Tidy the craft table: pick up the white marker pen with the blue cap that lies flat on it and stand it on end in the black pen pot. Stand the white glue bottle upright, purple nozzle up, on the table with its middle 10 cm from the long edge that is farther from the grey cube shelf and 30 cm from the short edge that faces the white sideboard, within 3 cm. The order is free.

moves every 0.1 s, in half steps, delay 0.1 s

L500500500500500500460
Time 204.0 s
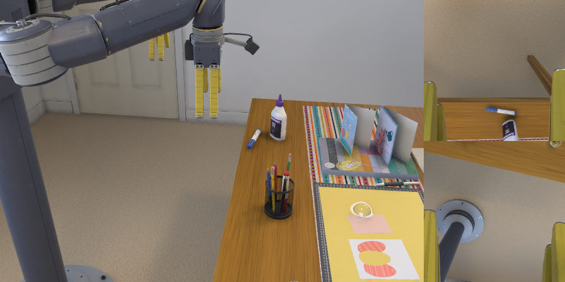C530 R497608480500600500494500400110e420565444 L455627620500600500506500600110e435583702

L515510495500494500460
L536528488500484500460
L557544480500474500500
L576554475500466500460
L583560473500462500460
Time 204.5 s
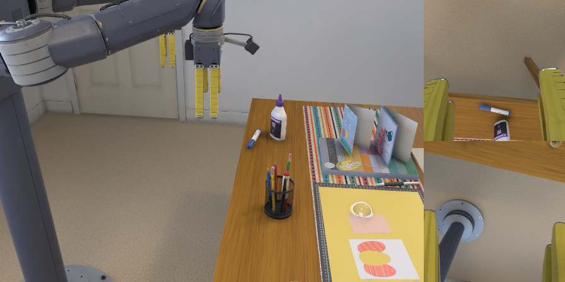C530 R497608480500600500494500400110e420565444 L462632617499600500495500600092e438586699

L587562472500462497460
L585562471500462497471
L585564471500462497500e528548450
L587564472500462497500e527548445
L587562472500460497500e527544443
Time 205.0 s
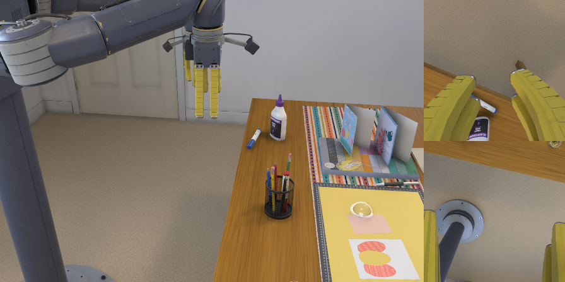C530 R497608480500600500494500400110e420565444 L487650609499600500458499591037e446597687

L588562470500460497500e525542438
L588562470500462497500e525542433
L588562470500462497500
L587562472500460497500
L585566471500460497500
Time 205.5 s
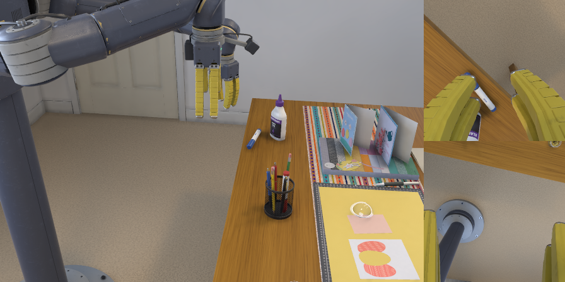C530 R497608480500600500494500400110e420565444 L508665603498600500431499572037e453608669

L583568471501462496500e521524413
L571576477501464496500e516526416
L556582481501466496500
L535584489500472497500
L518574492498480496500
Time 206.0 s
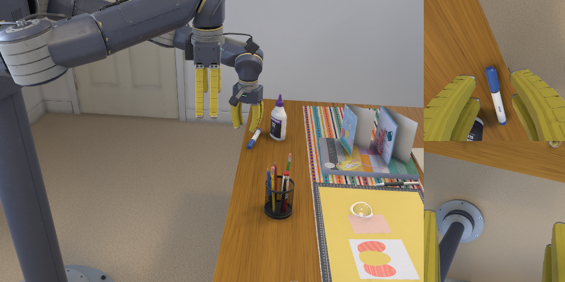C530 R497608480500600500494500400110e420565444 L528687596498600500409498542037e458615646

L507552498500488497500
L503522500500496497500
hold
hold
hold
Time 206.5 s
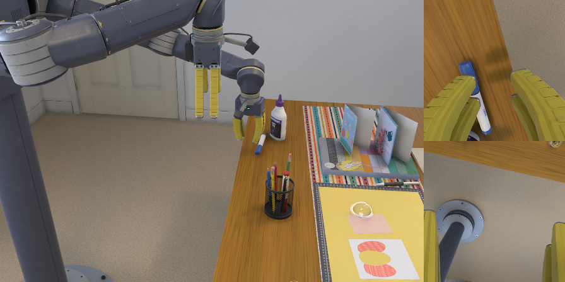C530 R497608480500600500494500400110e420565444 L530696596500600500407500536037e457621639

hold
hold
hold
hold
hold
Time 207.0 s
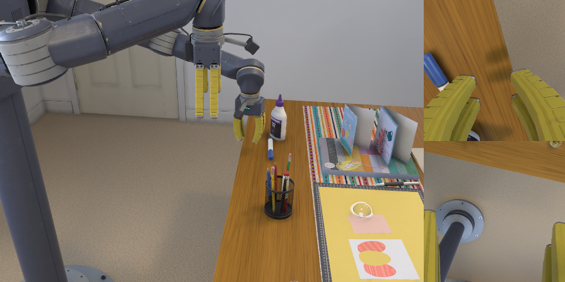C530 R497608480500600500494500400110e420565444 L530696596500600500407500536037e457621640

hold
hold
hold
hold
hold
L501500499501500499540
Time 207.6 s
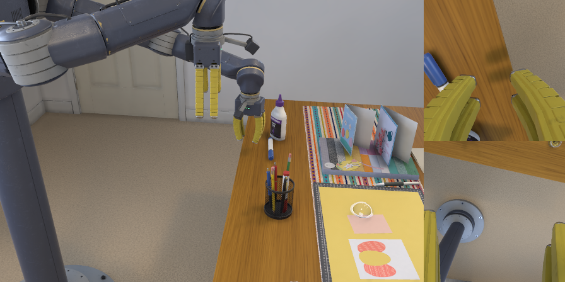C530 R497608480500600500494500400110e420565444 L530696596500600500407500536037e457621640

L508500497507506496540
L515500492511514491540e508484483
L521500489514520488540e511482477
L527500489519522485531e510482471
L529500486521524484500e510480466
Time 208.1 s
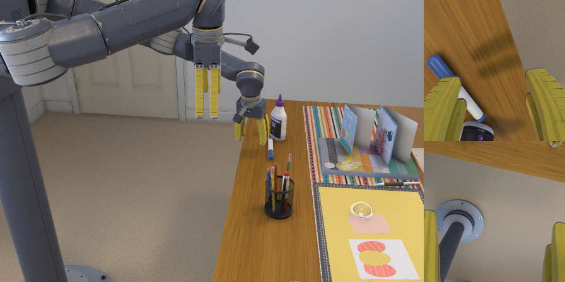C530 R497608480500600500494500400110e420565444 L534696594507599508411503546076e459619636

L529500486521526484500e509480467
L529500489521526484500e508480469
L529500486521524484500e508482469
L529498486519524482500e506484467
L529500486521526484500e503492470
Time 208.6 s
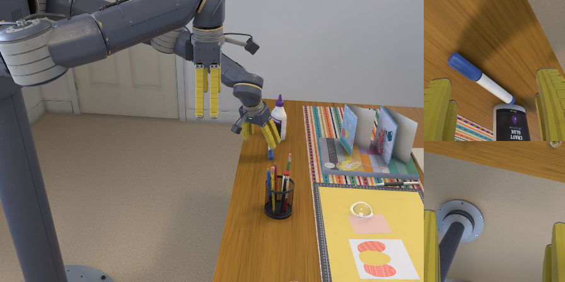C530 R497608480500600500494500400110e420565444 L541696591524595522423504564087e461613627

L528500488521524484500e501494470
L525502485518522484500e502492472
L524500489515520487500e502488474
L518498492512516490500e502490477
L511498497508508494500e501494487
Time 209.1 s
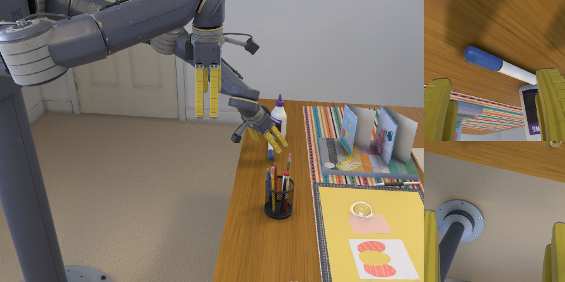C530 R497608480500600500494500400110e420565444 L549696588543584531441501580087e462611619

hold
hold
hold
L504524504500500500494
L510544507
L510548507500498500500
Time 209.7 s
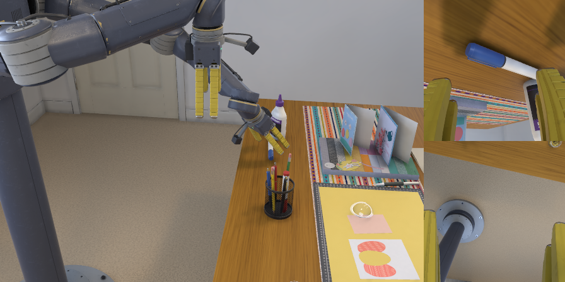C530 R497608480500600500494500400110e420565444 L550698588546583532442500582087e462612616

L509534505499498499484
L501520501
L497508500500500500481
L496500499
L494500497500500500480
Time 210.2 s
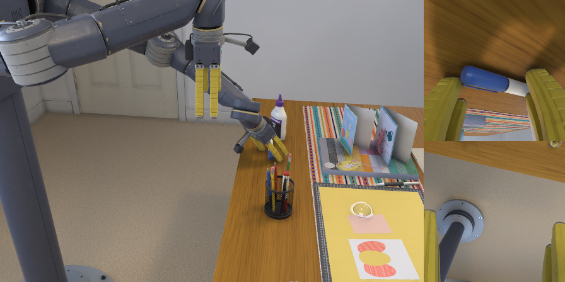C530 R497608480500600500494500400110e420565444 L551706589545583533442500581064e459618610

hold
L494500497500500500481
L494502497
L494502497500500500481
L494502497
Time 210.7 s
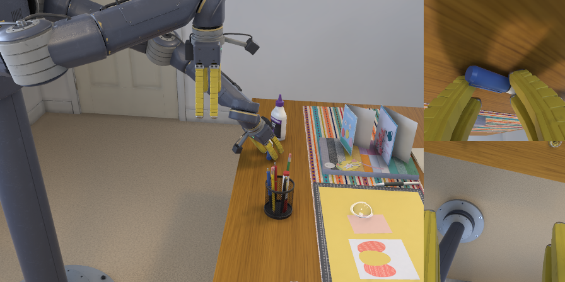C530 R497608480500600500494500400110e420565444 L550705588545583533441500581034e459618612

L494502497
L497502497500500500497
L497502497
L499502499500500500490
hold
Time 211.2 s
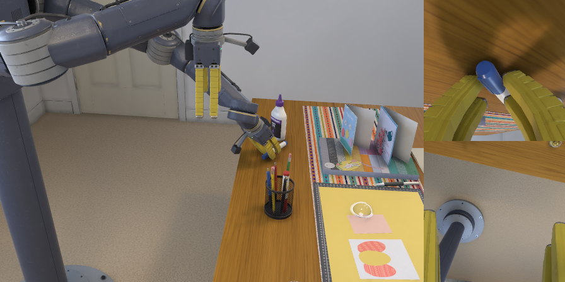C530 R497608480500600500494500400110e420565444 L549706588545583533441500581020e459617612

hold
hold
hold
L500502500500502500493
hold
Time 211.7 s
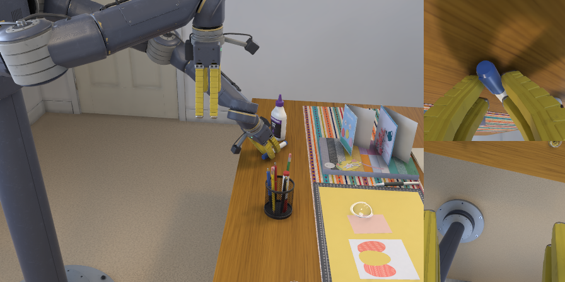C530 R497608480500600500494500400110e420565444 L549705588545583533441500581016e459617612

L500504500500500500500
L501504501500500500504
hold
L499502499500500500500
L486496498500492500500
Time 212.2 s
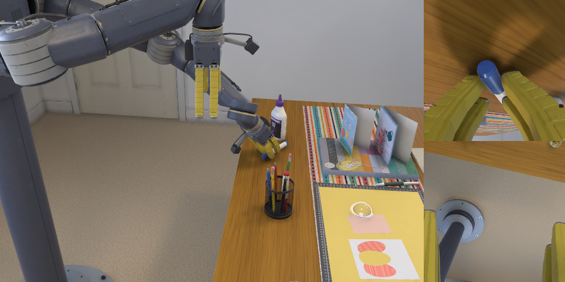C530 R497608480500600500494500400110e420565444 L549705588545583532442500581015e459617613

L469488495500486500500
L460486498500484500500
L459492500500482500500e510474510
L462502500500482500500
L467504500501484501500
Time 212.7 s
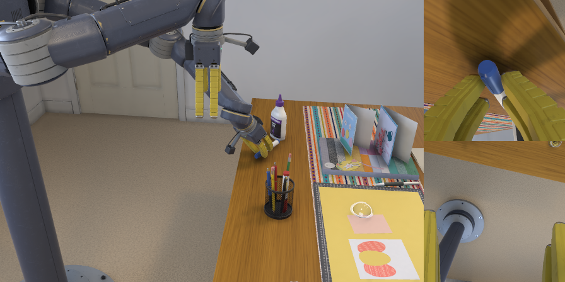C530 R497608480500600500494500400110e420565444 L541704587542583537433500574015e461613616

L473508502501488501500
L482508502500492500517
hold
L499502501
hold
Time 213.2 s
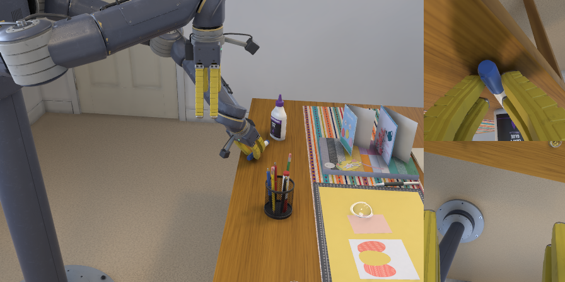C530 R497608480500600500494500400110e420565444 L535705587538583541426500568015e461612616

hold
hold
L499498499499500501503
L496490496495498506500
L494480492488494510500
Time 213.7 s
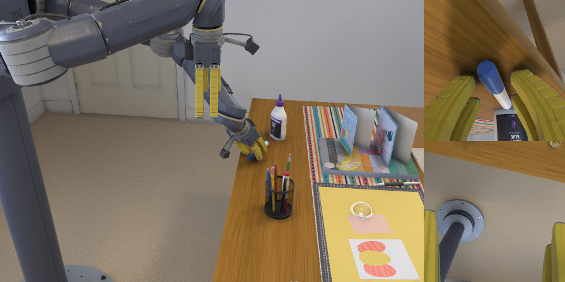C530 R497608480500600500494500400110e420565444 L535705587538583541426500568037e461612617

L490476488481492515500
L488478483478492518500
L487484482477492519500
L487490482474492519500
L487494482474490519500
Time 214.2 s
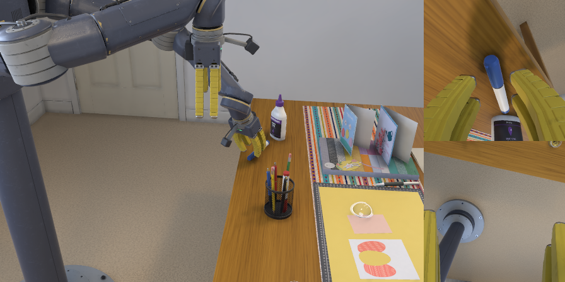C530 R497608480500600500494500400110e420565444 L532700583524593528422501562037e463608622

L487494482475490521500
L487496482477492519500
L488496486478492518500
L490496488481494515500
L493496487483496512500
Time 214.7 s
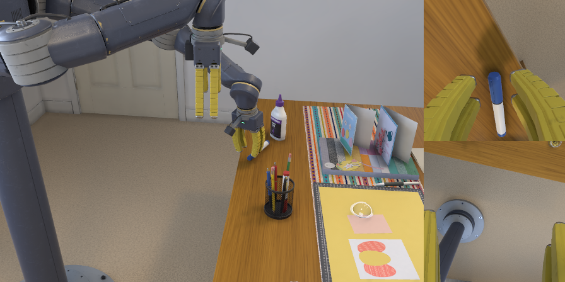C530 R497608480500600500494500400110e420565444 L529698579505600508417500555037e463609625

L496500493
L499500499497498503500
hold
hold
L500526500500502500493
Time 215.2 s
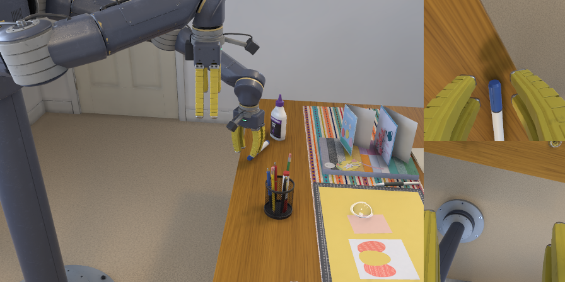C530 R497608480500600500494500400110e420565444 L528698577500600500415500553037e462610625

L501550501500504500500
L500554500500504500500
L500538503
L500520500500502497500
hold
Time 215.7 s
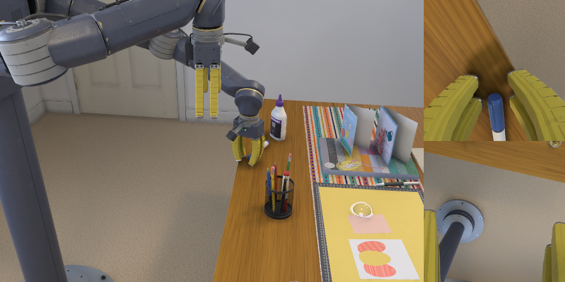C530 R497608480500600500494500400110e420565444 L528707577499600500417500555031e460616620

L500504500500502500497
L501504501500500500490
L500504500500500500490
L500502500500500500490
L500502500500500500490
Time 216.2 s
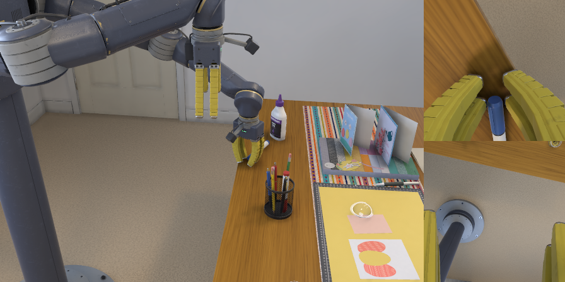C530 R497608480500600500494500400110e420565444 L528708577500600500417500556021e460617620

L500502500500500500493
hold
L500502500500500500494
hold
hold
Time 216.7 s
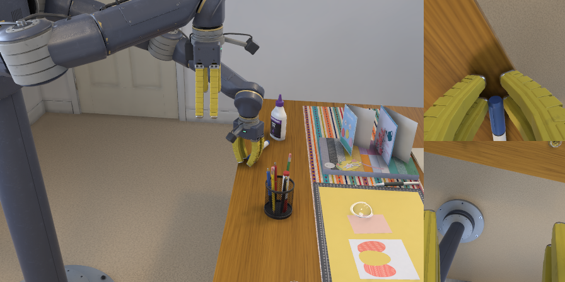C530 R497608480500600500494500400110e420565444 L528708577500600500417500556015e460617620

L499478501
L499454501
L501440501
L501444499
L500466500
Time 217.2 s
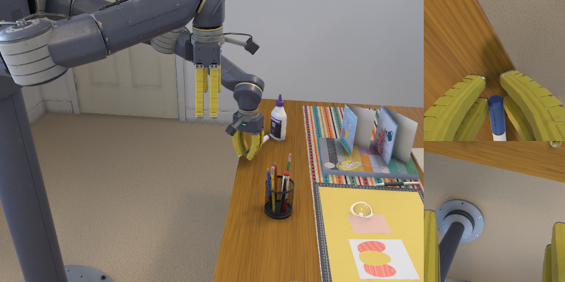C530 R497608480500600500494500400110e420565444 L528700577501600500417500556015e462611625

hold
hold
L500500500
L500494497
L504476487492496500500
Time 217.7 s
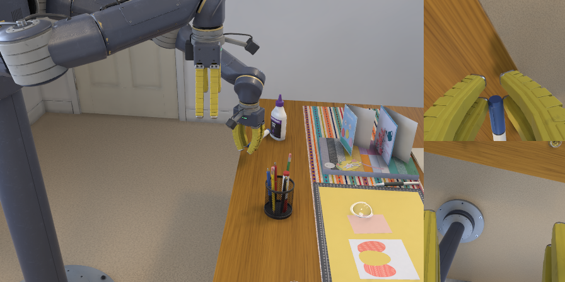C530 R497608480500600500494500400110e420565444 L528696577500600500417500556015e463609627

L506454476482490499500
L507434466473484499500
L507422457469482498500
L509416456467482500500
L510416454466482501500
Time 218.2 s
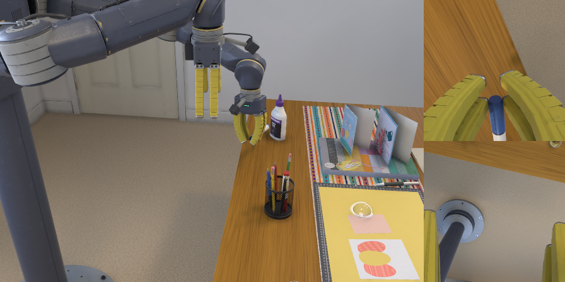C530 R497608480500600500494500400110e420565444 L529683570502598483412510546015e464604634

L510414454465482500500e495498534
L510414454466482498500
L510416454466482498500
L508420453466482498500
L507424455465480500500
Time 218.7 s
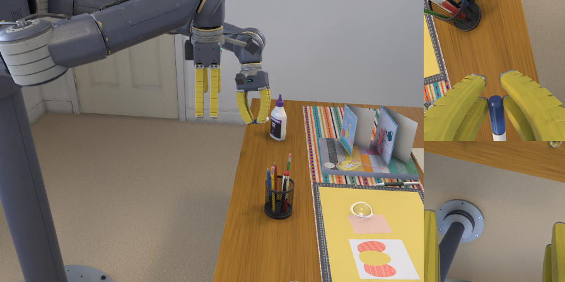C530 R497608480500600500494500400110e420565444 L532660558508589455406522526015e463602642

L509428456465480500500
L511434456466482498500
L510442454466482498500
L510448454466482498500
L510452454466482498500
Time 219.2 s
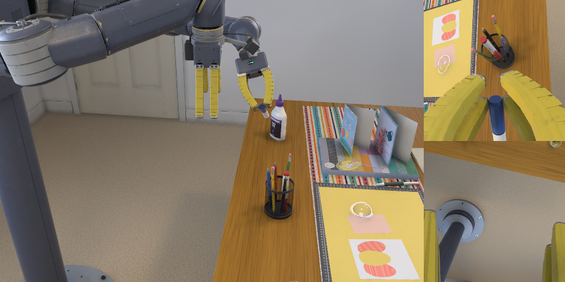C530 R497608480500600500494500400110e420565444 L535641546519571432404527501015e461606646

L510460454466480498500
L509466456465480500500
L509470456466482498500
L511476456466482498500
L510482454466480498500
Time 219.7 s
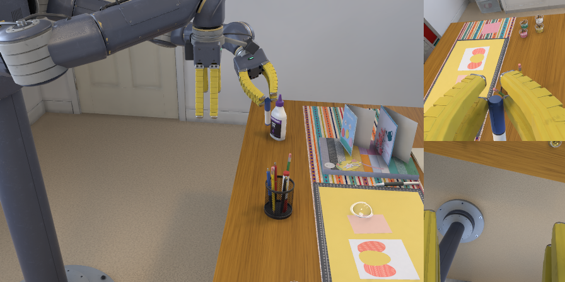C530 R497608480500600500494500400110e420565444 L537630534533547418406524476015e459616643

L509484456466480498500
L509484456465480497500e475566457
L510486457466480498500
L510486457466480498500
L510486457466480498500
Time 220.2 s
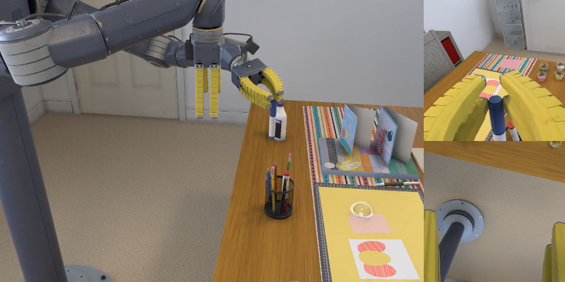C530 R497608480500600500494500400110e420565444 L540626523547523415412516456015e453631633

L510498460469482498500
L510512466474484498500
L506532479483488498500
L502544489492494500500
L501532499497498500500
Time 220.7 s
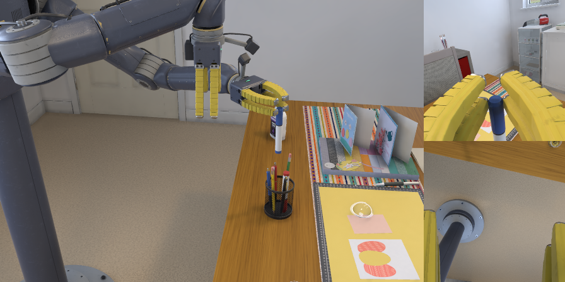C530 R497608480500600500494500400110e420565444 L543626513560499420420502440015e446644618

L501510499
hold
hold
L500524500
L499544499
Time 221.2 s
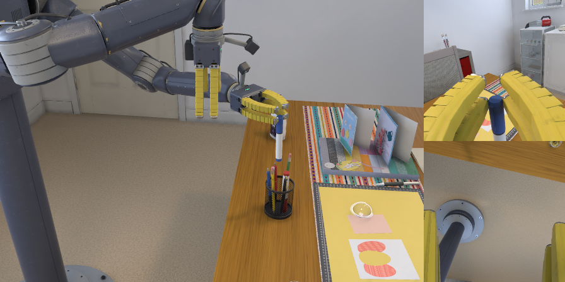C530 R497608480500600500494500400110e420565444 L543631512561497421421501439015e445645618

L500546500
L500536497e531458529
L501534499e542438534
L504536504e536442523
L503546503
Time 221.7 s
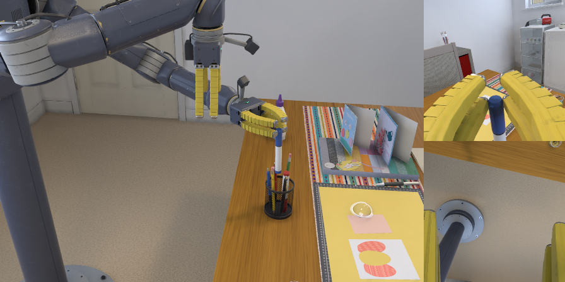C530 R497608480500600500494500400110e420565444 L543641512561497421421501439015e450637623

L501558501
L501564499
L501566499
L503560497
L503556500
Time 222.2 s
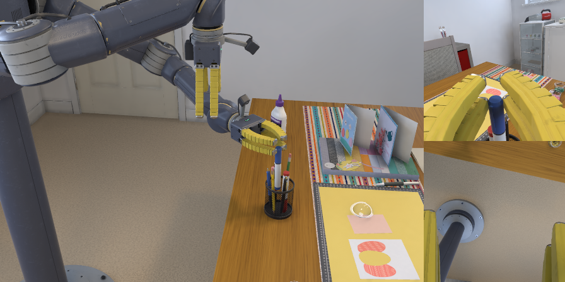C530 R497608480500600500494500400110e420565444 L543656512561497421421501439015e453632621

L501544499
L503534500
L501518499
hold
hold
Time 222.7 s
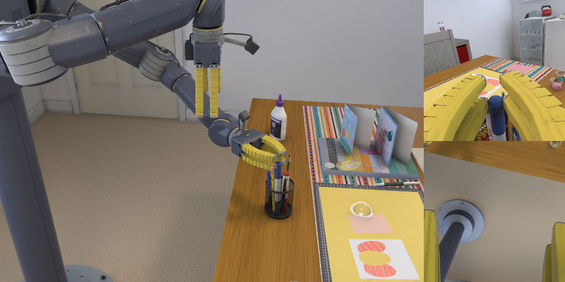C530 R497608480500600500494500400110e420565444 L544666512561497421421501439015e452633615

L500500500500500500511
hold
L500500500
hold
hold
hold
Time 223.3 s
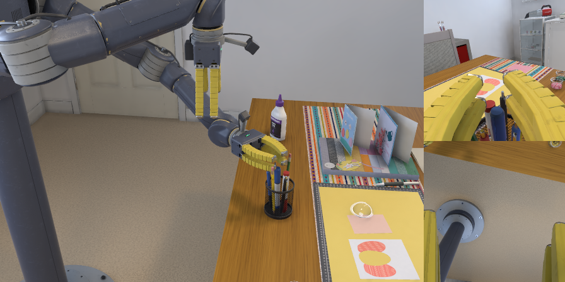C530 R497608480500600500494500400110e420565444 L544667512561497421421501439022e452633615

L500498500
L499478501
L496456504
L486448520
L473450535
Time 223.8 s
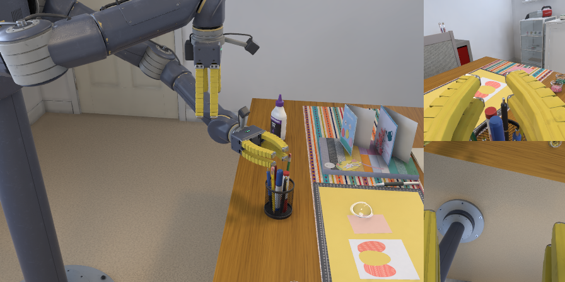C530 R497608480500600500494500400110e420565444 L544662512561497421421501439027e453633618

L465462546
L465474544
L477488528
L490494510
hold
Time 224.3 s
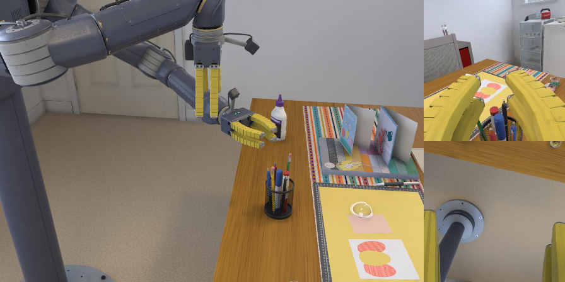C530 R497608480500600500494500400110e420565444 L536653522561498421421501439027e447641635

hold
hold
hold
hold
hold
